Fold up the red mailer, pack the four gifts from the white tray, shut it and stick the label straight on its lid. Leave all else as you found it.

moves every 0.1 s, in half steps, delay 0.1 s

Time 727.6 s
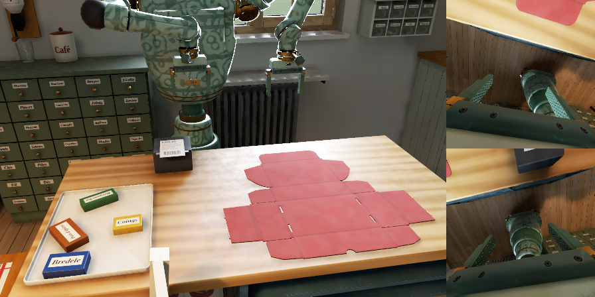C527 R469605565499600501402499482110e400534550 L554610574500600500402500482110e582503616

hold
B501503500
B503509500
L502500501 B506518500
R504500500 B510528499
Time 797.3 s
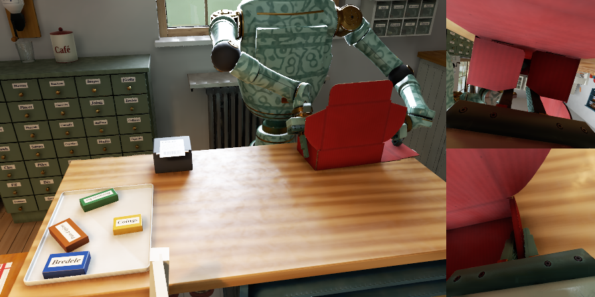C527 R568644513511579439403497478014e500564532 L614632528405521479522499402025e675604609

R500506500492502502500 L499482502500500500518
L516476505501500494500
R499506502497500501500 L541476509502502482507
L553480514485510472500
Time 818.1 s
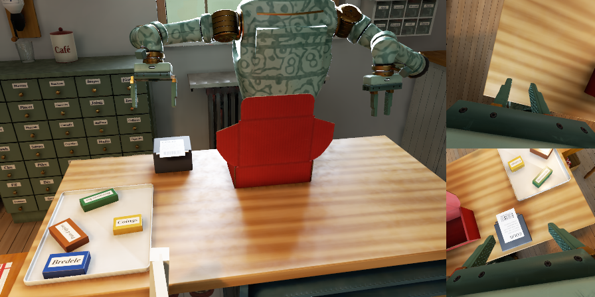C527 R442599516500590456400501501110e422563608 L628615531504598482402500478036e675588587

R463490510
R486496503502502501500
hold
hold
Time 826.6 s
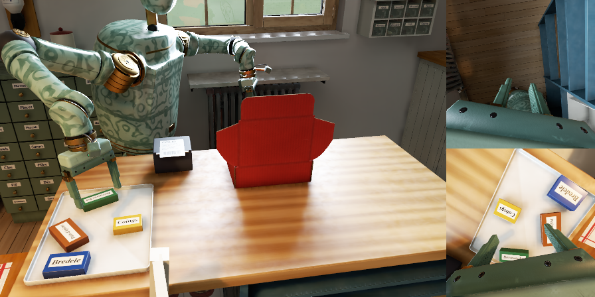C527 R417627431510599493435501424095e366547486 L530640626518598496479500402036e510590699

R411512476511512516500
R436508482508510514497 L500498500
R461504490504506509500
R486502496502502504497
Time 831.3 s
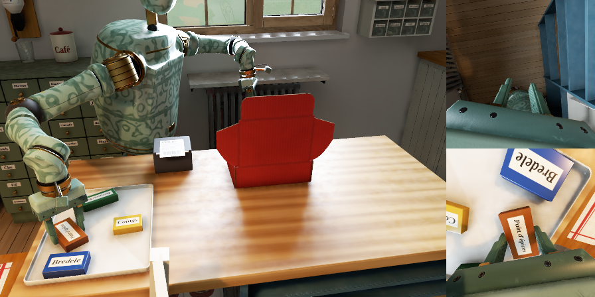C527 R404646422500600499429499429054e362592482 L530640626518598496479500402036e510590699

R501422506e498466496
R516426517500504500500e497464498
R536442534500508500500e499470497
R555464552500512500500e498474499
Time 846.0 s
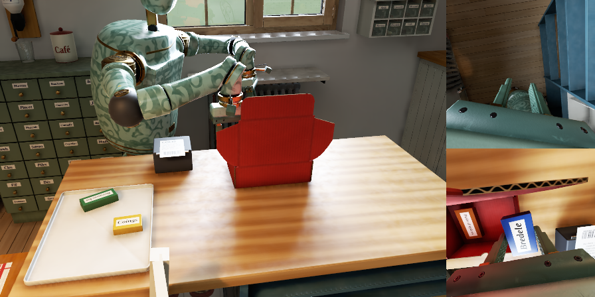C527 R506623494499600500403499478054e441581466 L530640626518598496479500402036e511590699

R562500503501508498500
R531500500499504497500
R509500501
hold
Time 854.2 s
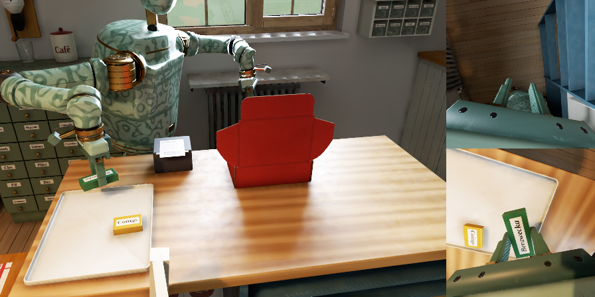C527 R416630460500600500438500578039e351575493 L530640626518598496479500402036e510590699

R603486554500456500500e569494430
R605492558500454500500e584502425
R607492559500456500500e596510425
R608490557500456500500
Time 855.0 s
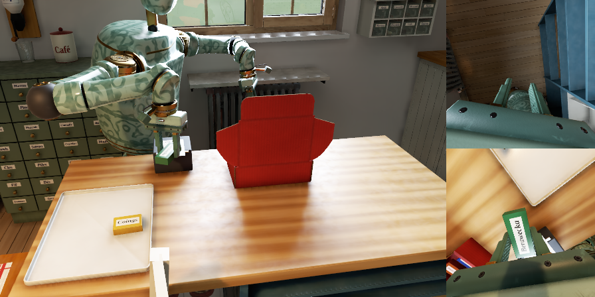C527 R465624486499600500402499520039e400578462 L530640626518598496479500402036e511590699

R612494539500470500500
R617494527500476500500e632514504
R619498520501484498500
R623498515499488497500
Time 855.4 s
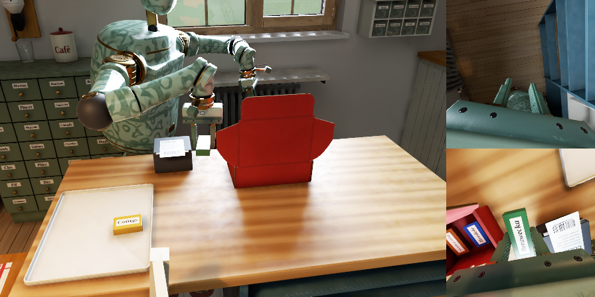C527 R490623494498600500400498499039e430582463 L530640626518598496479500402036e511590699

R622500512499490497500
R621500509499492497500
R620500508499492497500
R622500507499492497500
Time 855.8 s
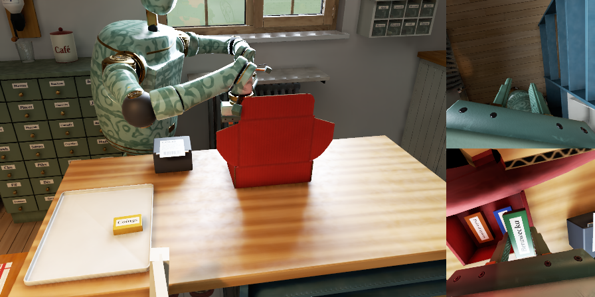C527 R514624497498600500400499492039e448583469 L530640626518598496479500402036e511590699

R618500507499492497500e596508573
R594500504497494498500e577506569
R567500501497496498500
R536498499
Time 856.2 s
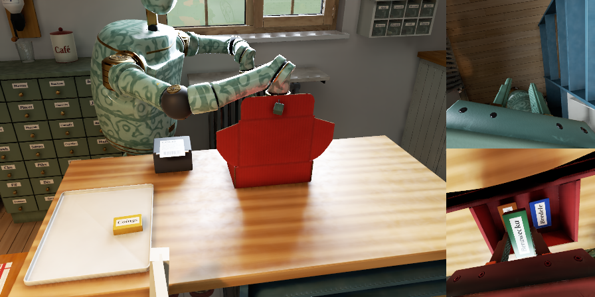C527 R539624499498600500401498485039e469584485 L531640626518598496479500402036e510590699

hold
hold
hold
R499498497
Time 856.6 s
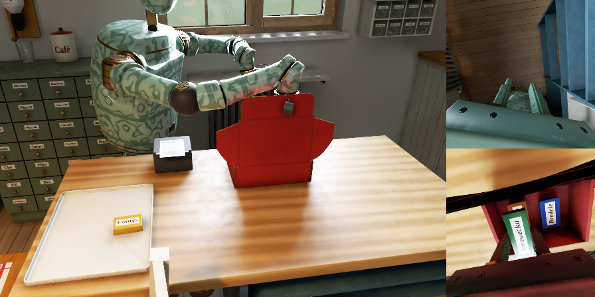C527 R543624499499600500401499485039e473583489 L530640626518598496479500402036e510590699

hold
R499516497
R499546497
R499566497
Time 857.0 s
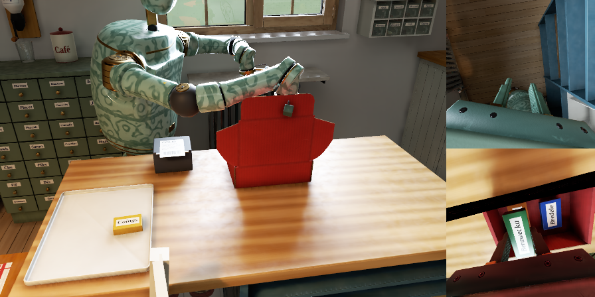C527 R543627499499600499401499485039e473584489 L530640626518598496479500402036e510590699

R499570497
R498556499
R499534502
R499516502500500500512
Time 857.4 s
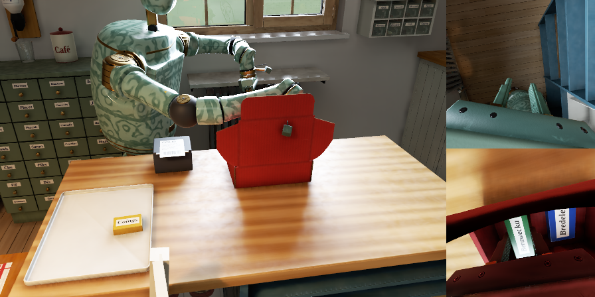C527 R543641498499600499401499485039e472592489 L530640626518598496479500402036e510590699

R500506500
hold
hold
R497498501
hold
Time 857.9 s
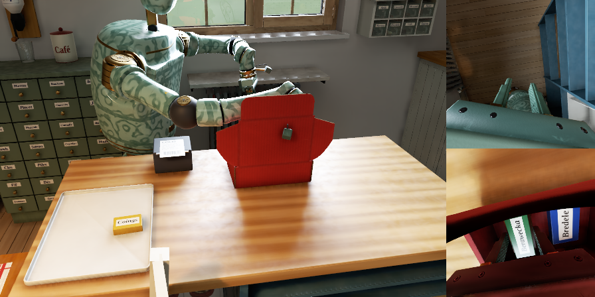C527 R543643499499600500401499485051e472594489 L530640626518598496479500402036e510590699

hold
hold
R500474500
R497444501
R486422501
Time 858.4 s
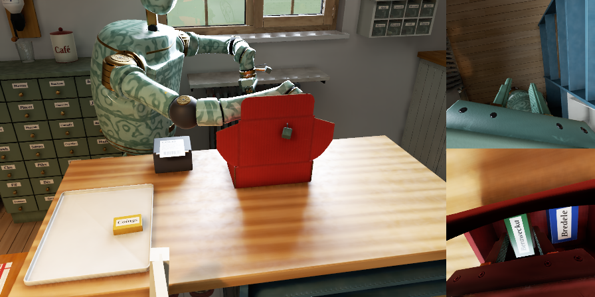C527 R543641498499600499401499485051e472592489 L530640626518598496479500402036e510590699

R471416498500498500500
R438440494500494500500
R404474492500490500500
R384492490502488501500
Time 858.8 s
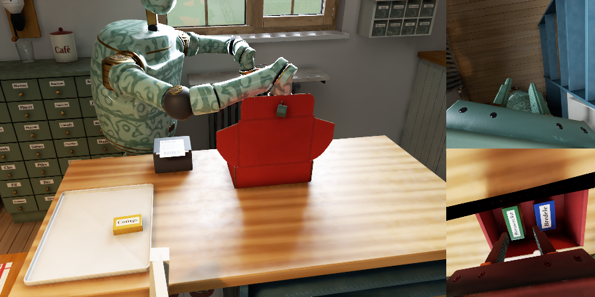C527 R536625498500600499402500483051e467584482 L531640626518598496479500402036e510590699

R379496491502486501500e402504437 L497498501501500498500
R377498490501486503500e399504447
R377498490501486503500
R375498489501486503500
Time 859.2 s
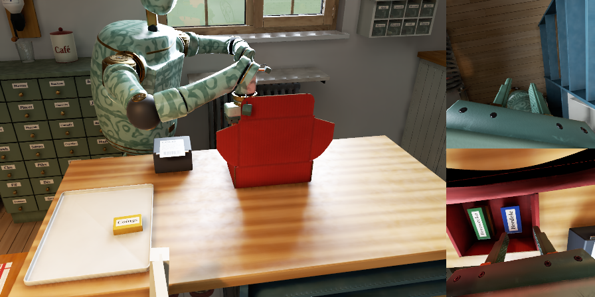C527 R511624495501600499404501473051e445585468 L530640626519598496479500402036e511590699

R377498485501486503500
R385500476501480503500
R394500463501472503500
R405498444501462503500
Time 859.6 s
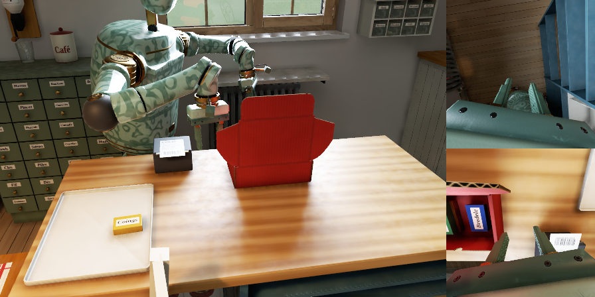C527 R485623491501600499408500461051e420582462 L530640626519598496479500402036e511590699

R413498428501452503500
R423502415501444503500
R427504405499438502506
R429506402499436502500
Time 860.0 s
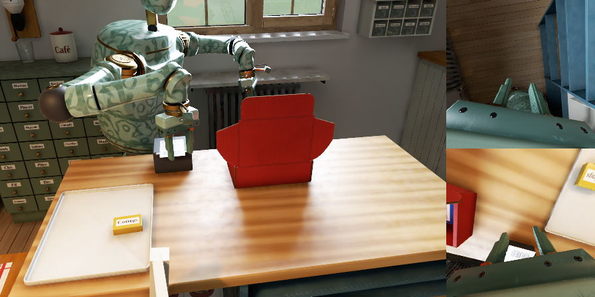C527 R466623476500600500427500432051e394576464 L530640626519598496479500402036e511590699

R431508403497436501506e439490526
R432512404497436501500e448500524
R435516404499434502507e463506517
R434516401499432502500e473510514
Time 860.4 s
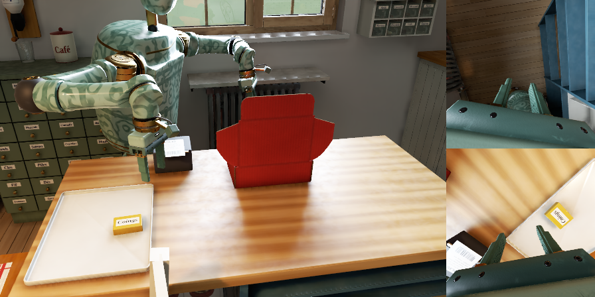C527 R450625454501600500468500405064e379573470 L530640626519598496479500402036e511590699

R436516406497436501504e483514508
R447514423497448501500
R464510447497462501500
R482504472497480501500 L500500500
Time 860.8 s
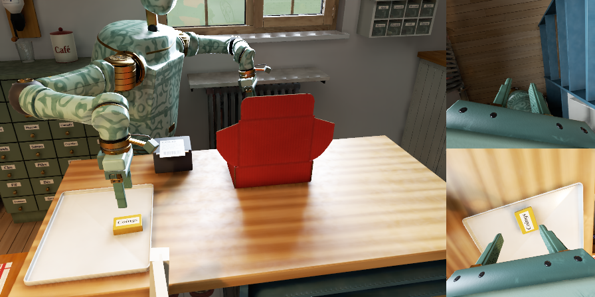C527 R437629434501600501513501401075e374575472 L530640626519598496479500402036e511590699

R496500491497494501500
hold
hold
hold
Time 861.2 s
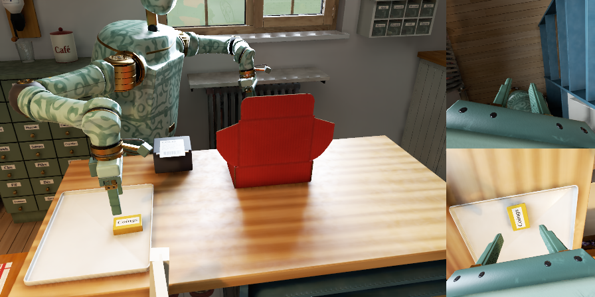C527 R435630431500600500522499403075e374576472 L530640626519598496479500402036e511590699

hold
hold
R500498500
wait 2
R510520504500500500497
R517544506
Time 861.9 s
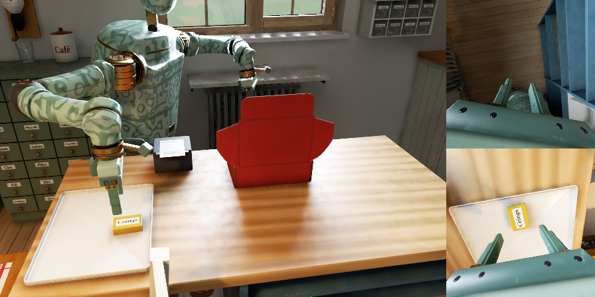C527 R436631431500600499522499402074e375576472 L530640626519598496479500402036e511590699

R517562506500500500497
R513568506500500500497
R506554501500500500497
R502536501500500500497e504510498
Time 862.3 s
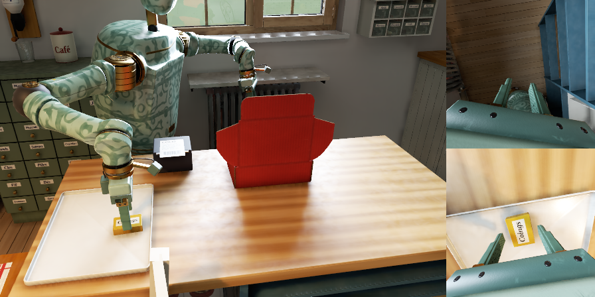C527 R439645432500600500522500403068e378577470 L530640626519598496479500402036e511590699

R499516502500500500497
R500504500499500497496
hold
R500498500500500500497
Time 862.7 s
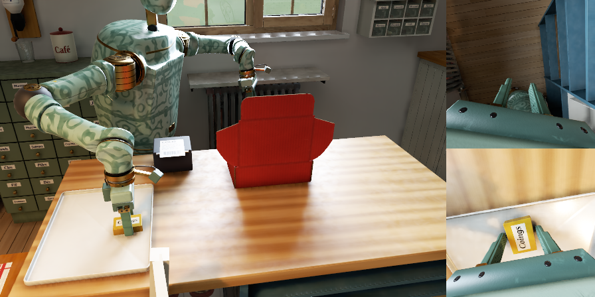C527 R439648432501600500522499402062e378578470 L530640626519598496479500402036e511590699

hold
R497498501500500500497
hold
R500498500500500500497
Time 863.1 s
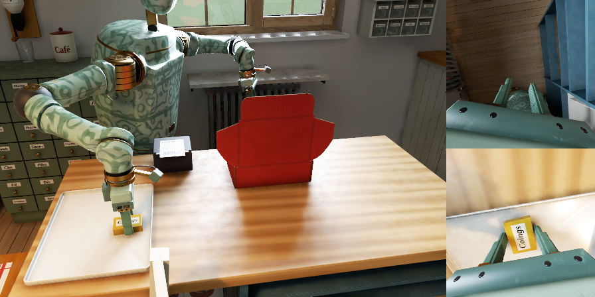C527 R439647432500600500522500402056e378578470 L530640626519598496479500402036e511590699

hold
R500500500500500500497
hold
R499500502500500500497
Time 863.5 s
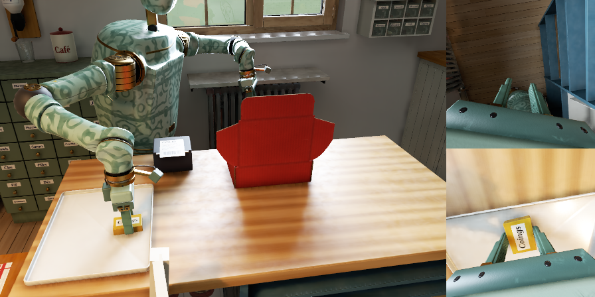C527 R439647432500600500522500403050e378578470 L530640626519598496479500402036e511590699

hold
R499500502500500500497
hold
R498500499500500500497
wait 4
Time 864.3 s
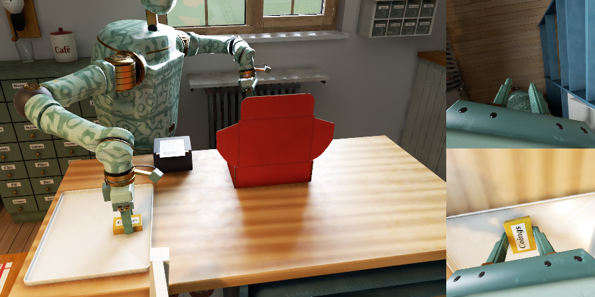C527 R439647432500600500522500403049e378578470 L530640626519598496479500402036e511590699

R500480500
R499458502
R500434504500502500500
R504420509500506500500
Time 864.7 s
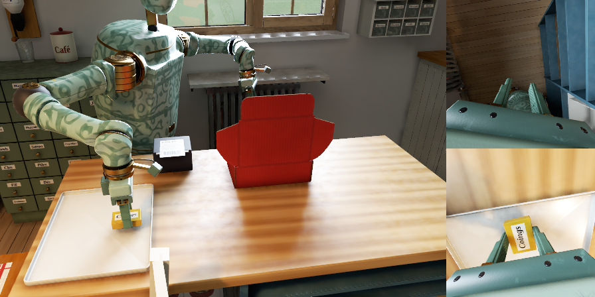C527 R439639432500600500522500402049e377577471 L530640626519598496479500402036e511590699

R515430528500520500500
R530446551500536500500e507494497
R542464573500550500500e513494494
R553478589500562500500e517490492
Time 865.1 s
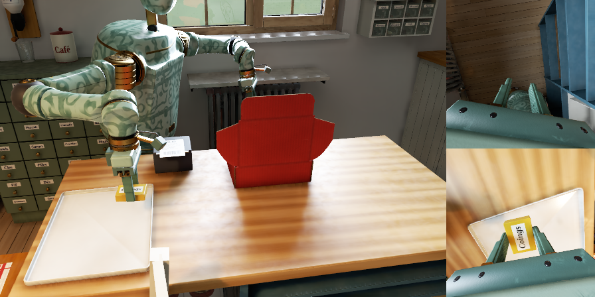C527 R443627440500600499502499400049e377575471 L530640626519598496479501402036e511590699

R558486599503566499500e527494486
R560488601503568499500
R561490599503566499500
R562492597501564498500
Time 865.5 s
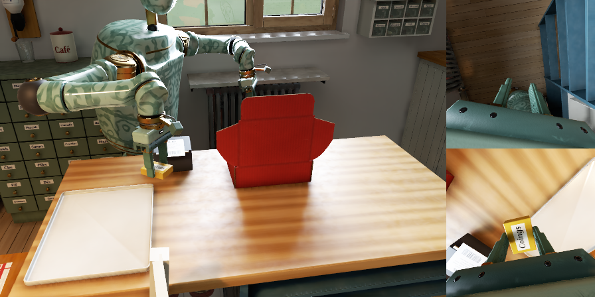C527 R456624461500600499453499412049e382574468 L530640626519598496479501402036e511590699

R564496598501562498500
R566498595503560499500
R572500582503554499500
R579500570501548498500
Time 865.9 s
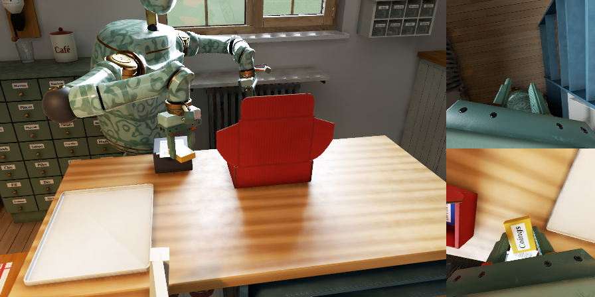C527 R473623484499600499416499446049e405579462 L530640626519598496479501402036e511590699

R589500555501540498500
R596500538501534498500e609514506
R603500524501528498500e604508515
R610498512501522498500
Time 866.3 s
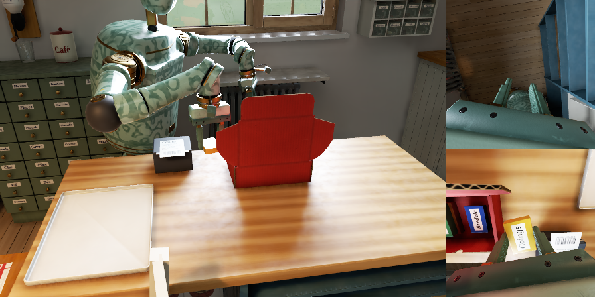C527 R491623493499600499405499468049e425583462 L530640626519598496479501402036e511590699

R613500507501520498500
R609502506501518498500
R587502504499514497500
R560500502499510497500
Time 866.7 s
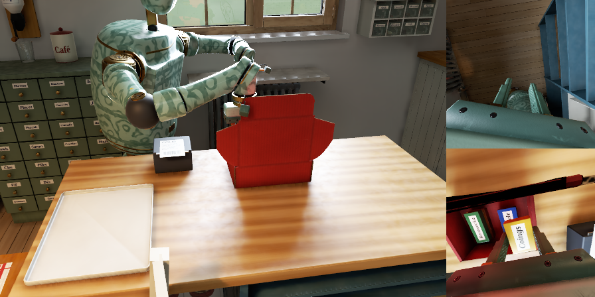C527 R517624495498600500402498483049e451584471 L530640626519598496479501402036e511590699

R530498497
R509498496499502497500
hold
hold
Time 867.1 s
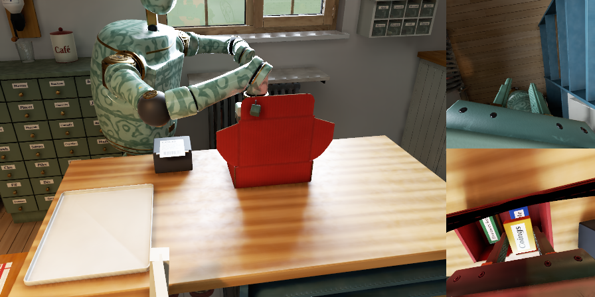C527 R521624495499600500401499485049e454584473 L530640626519598496479500402036e511590699

hold
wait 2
R497498498
hold
hold
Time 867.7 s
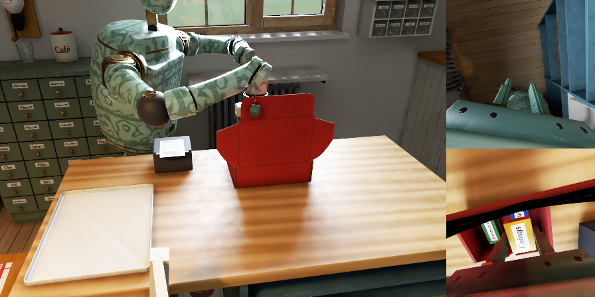C527 R521624495500600500401500485049e454584473 L530640626519598496479500402036e511590699

hold
R498532503
R497562505e494544501
R496570502
R499564502
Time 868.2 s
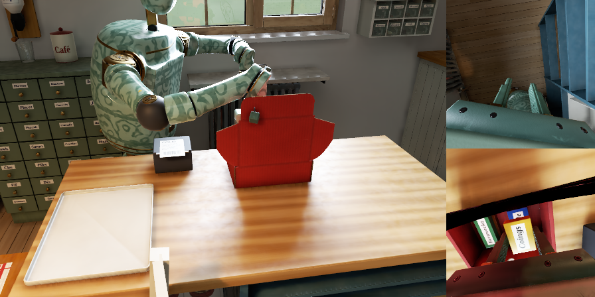C527 R521631496500600500401500485049e453589473 L530640626519598496479500402036e511590699

R499544502
R497524501500500500512
R498510499
hold
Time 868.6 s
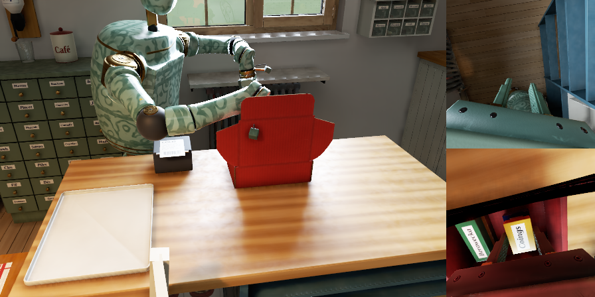C527 R520641496499600500401499485059e452595473 L530640626519598496479500402036e511590699

hold
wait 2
R499474502
R498448503
R492428509
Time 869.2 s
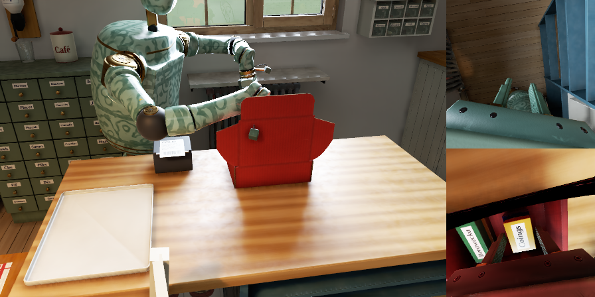C527 R521640496499600500401499485061e452594473 L530640626519598496479500402036e511590699

R482420522498496499497
R462440550496492500500
R444470576496490500497
R437488588496488500500e495464497
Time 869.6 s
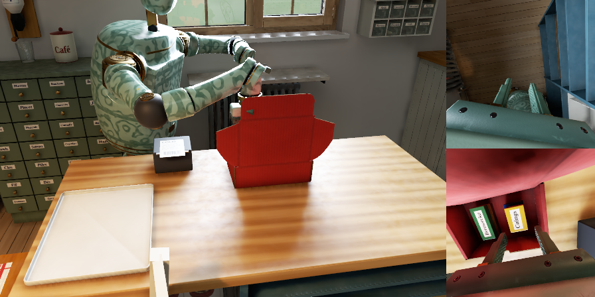C527 R515624504501600497402500481054e451583471 L530640626519598496479500402036e511590699

R432492595496488500497e500446500
R430494598496488500500e509436505
R432496595496488500497e518428516
R446496572497490501500e520436522
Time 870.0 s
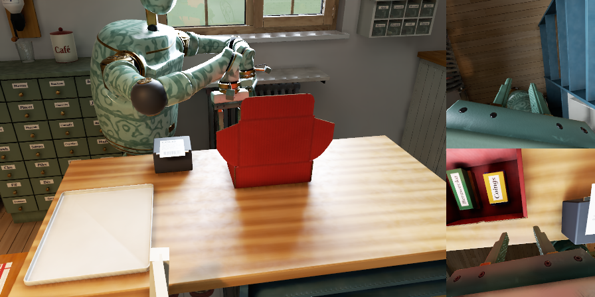C527 R502623522502600494404501473052e452574471 L530640626519598496479500402036e511590699

R461496551499492502497e516452519
R478498529e510472514
R492500509500500500497
hold
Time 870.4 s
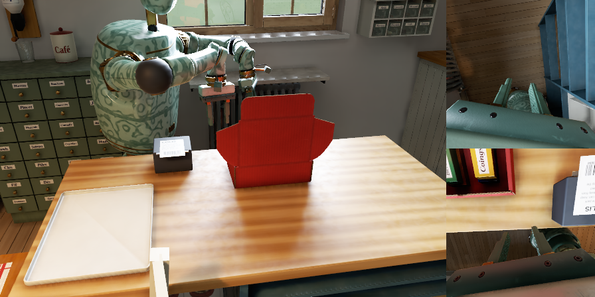C527 R493622533503600491405500468046e455563475 L530640626519598496479500402036e511590699

R500498500502500501497
hold
R499500502500500500497
hold
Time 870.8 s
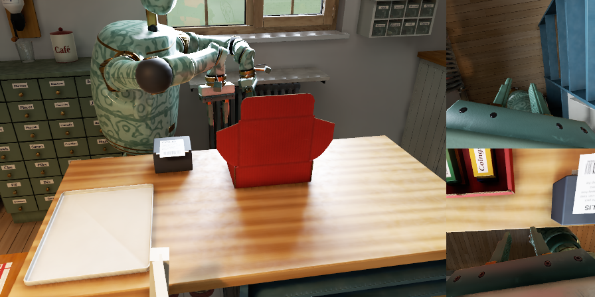C527 R493622533502600492405500468040e455563475 L530640626519598496479500402036e511590699

R498498499
R498488499e495476504 L499488502e497486501
R497472501e489446510 L497472501e494464501
R496458502e484428514 L497458501e491448499
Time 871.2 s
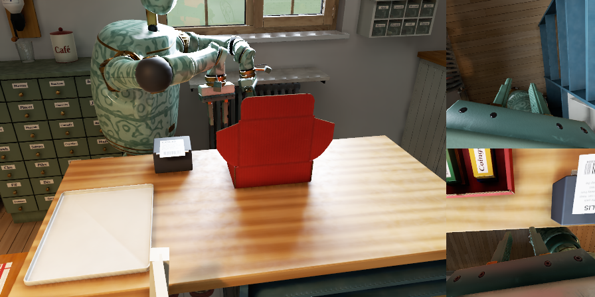C527 R493620533502600491405500469037e454557476 L531638626519598496479500402036e510586699

R496450502e483422516 L497448501e489440498
R499446502e483424516 L498446499e489438498
R500452500e484434514 L500454500e489446498
R500456500e485440512 L500458500e488452500
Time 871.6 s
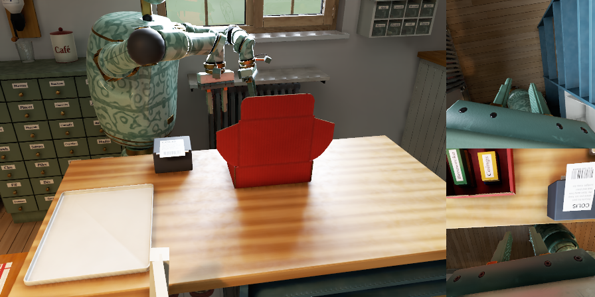C527 R493610534503600491405500468037e451544479 L530628626519598496479500402036e508576699

R500458500e488442512 L499458502e489452498
R500458500e488442512 L499458502e491450499
R500464500e490446513 L500464500e492456498
R500474500e493452512 L501474498e492464498
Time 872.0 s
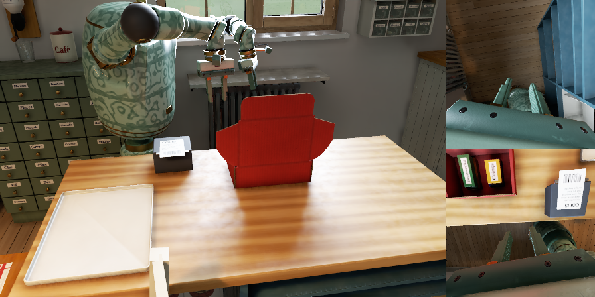C527 R493601533503600491405500469037e448530481 L530618626519598496479500402036e506564699

R500486500e498464511 L500486500e495474497
Re498484503
R500500500 L500500500
hold
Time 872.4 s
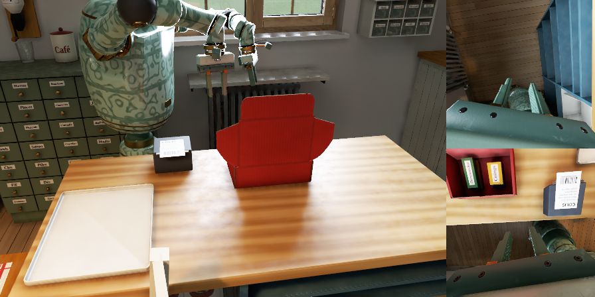C527 R493597533503600491405500469037e448523483 L530615626519598496479500402036e505559698

hold
hold
B501501497
B503505490
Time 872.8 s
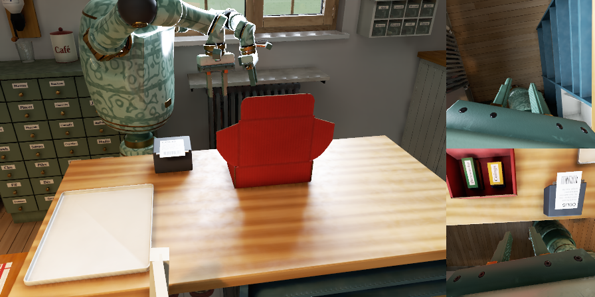C527 R493597533503600491405500469037e448523483 L530615626519598496479500402036e505559698

B506509482
B508513474
B511517465
B514521457
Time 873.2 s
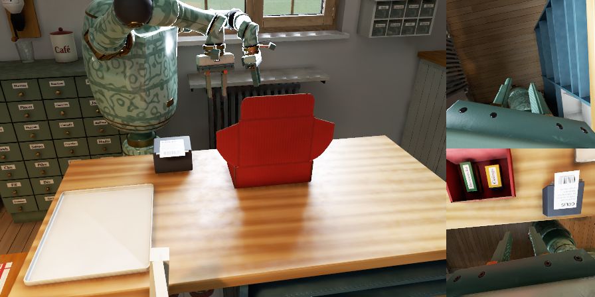C527 R493597532502600491404500474037e444523484 L535615622519598495474500404036e513559696

B516524450
B518527443
B521529437
B523531433
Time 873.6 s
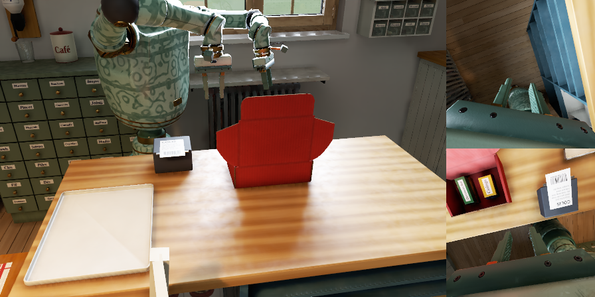C527 R490597526501600491400500491037e433523489 L547615608517598492457500410036e543559682

B524534429
B525535425
B526536422
B526537421
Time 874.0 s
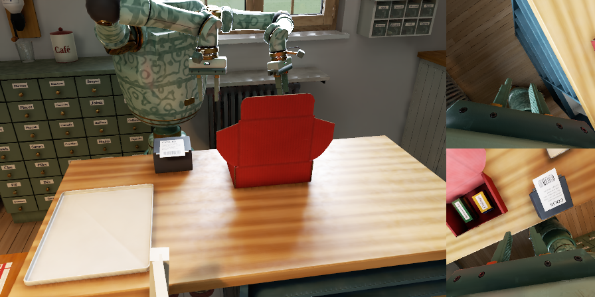C527 R486597521499600491401500511037e424523495 L558615590515598489440500420036e565559666

B527538420
B527537421
B527537422
B526536424
